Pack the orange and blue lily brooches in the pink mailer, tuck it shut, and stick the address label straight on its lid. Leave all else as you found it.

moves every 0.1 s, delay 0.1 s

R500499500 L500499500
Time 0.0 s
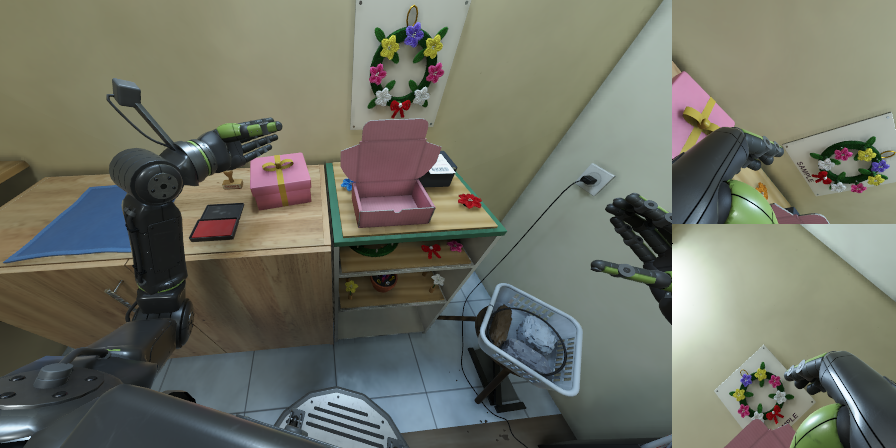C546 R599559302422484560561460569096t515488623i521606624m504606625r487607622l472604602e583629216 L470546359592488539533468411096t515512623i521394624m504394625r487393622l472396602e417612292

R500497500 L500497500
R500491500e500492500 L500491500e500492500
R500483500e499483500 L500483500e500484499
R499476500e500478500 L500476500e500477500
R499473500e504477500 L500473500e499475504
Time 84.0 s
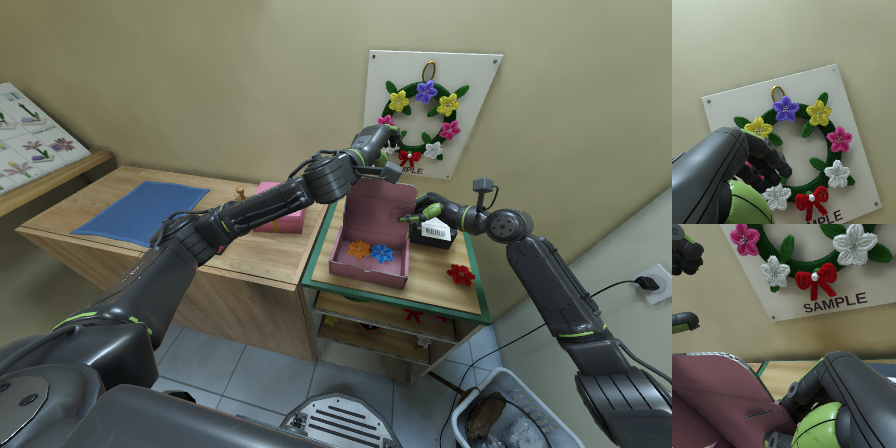C546 R543601356414550510512502599002t516532624i521549625m505549624r488552620l472549610e604604259 L535566366563562547484570430045t515483624i521423625m504423625r487423622l472421609e430583318

Rt500522492i498488495m500491495 L499504496501503500500
Rt500523491i498488494m500491494 L498510492502505500500
Rt501525491i498485494m501489494 L497511488503504499500
Rt502528489i500483492m502488494 L497509486504503499500e491509493
Rt503532486i499481491r500499500 L497505484e492506495
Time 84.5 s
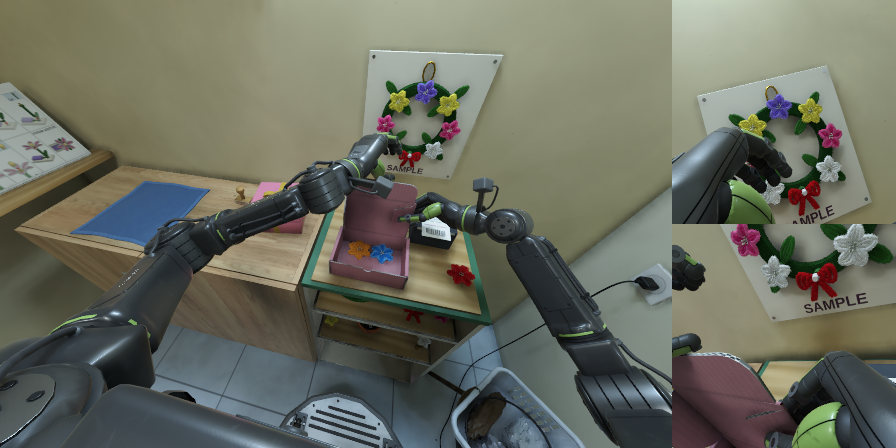C546 R543600356414550510512502599001t515532624i522549625m502548623r488551620l472549610e605604259 L534570363566560546481572434044t515482624i521423625m504423625r487423622l472421609e427586316

Rt502532487i496485493 L497506483502501500500e494507495
Rt501528489i498486494 L496508484501500500500t500505500
Rt502532487i498485493m501488493 L497510485t500508500
Rt503535484i496485493m501487492r500499500 L498513487498500501500t499511501
Rt504538482i496485492m501487491 L498516488496500501500t498514501
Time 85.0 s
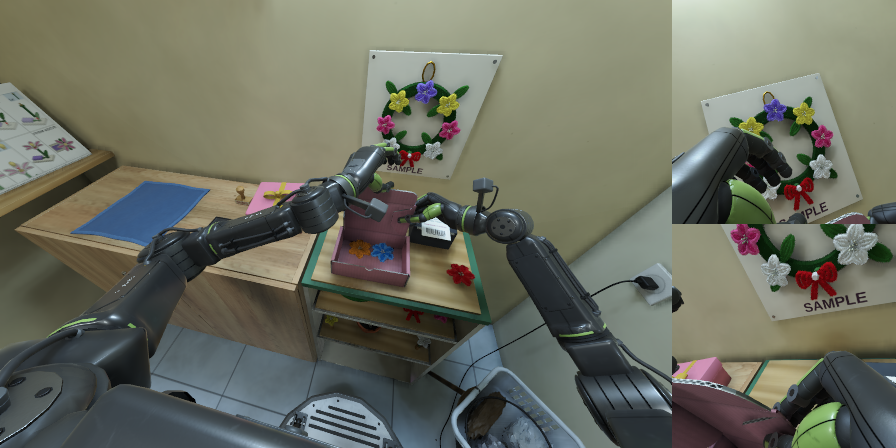C546 R543601356414550510512502599001t515531625i522547625m504548624r488551620l472549610e605604259 L532572355567558547481575436035t516474623i521423625m504423625r487423622l472421609e423590314

L498519491494500502500t498517502
Rr500498499 L500520495493500503500t497520502
Rt504536483i497484492m502486491 L501515499t496519501
Lt496513500
L499503499t496510500
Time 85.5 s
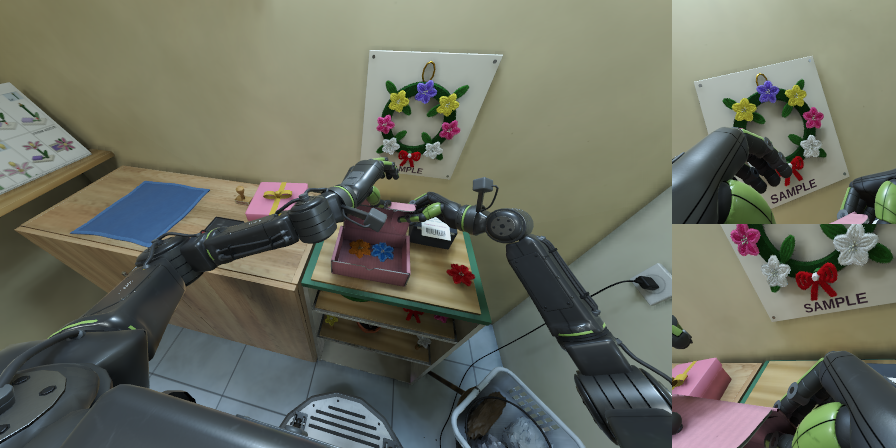C546 R543600356414550510512502599001t515532624i521547625m504549624r488550620l472549610e604604259 L531578352565563542478569431048t516486624i521423625m504423625r487423622l472421609e422591312

hold
R500499499 Lt496507500
Lt496506500
Lt495505500
L499503500497499501500t495504499
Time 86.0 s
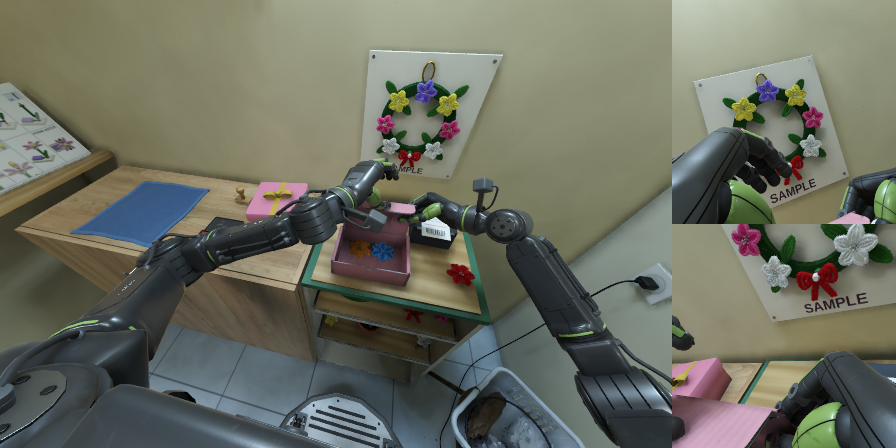C546 R543600356414550510512502599001t514532624i520548625m503549624r488550620l472549610e604604259 L531578351565563542479569431049t516487625i521423625m504423625r487423622l472421609e422592312

L499505500492498502500t495503499
L500507501487497504500
L500509502483497505500t495504500e508485510
L500510503480498506500
L500511504479499506500
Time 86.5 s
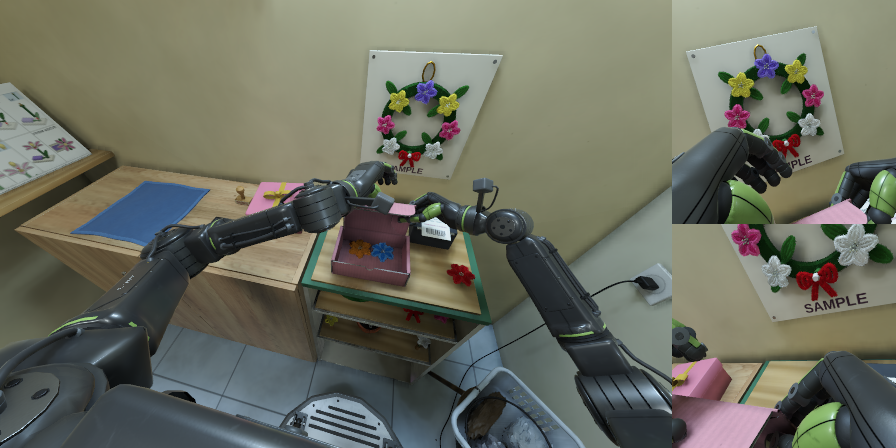C546 R543601356414550510512502599001t514532624i520548625m503549624r488550620l472549610e605604259 L532581352560574530478552417044t515482624i521423625m504423625r487423622l472421609e425588315

L500510505479499506500
L501510506479499506500
L501511506478500506500t496508500
L501511505478500506500
L500511504479500506500
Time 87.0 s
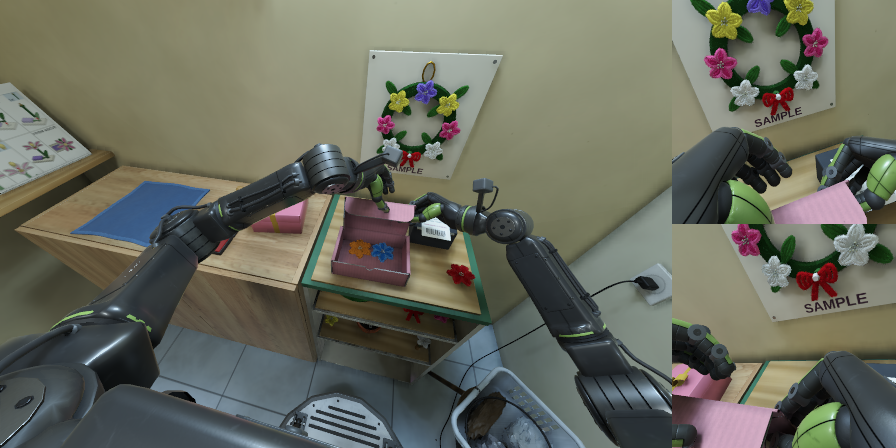C546 R543601356414550510512502599001t514532624i520548625m503549624r488550620l472549610e604604259 L532587354552586499475514404046t514485624i521423625m504423625r487423622l472421609e430581319

L501511504479500505500
Rt506536483m502485491 L501511504479500505500t498502500
L501511504480500505500t498500500
L501510504482500505500t499498501e515492504
L500509503485500504500t499496501e514492504
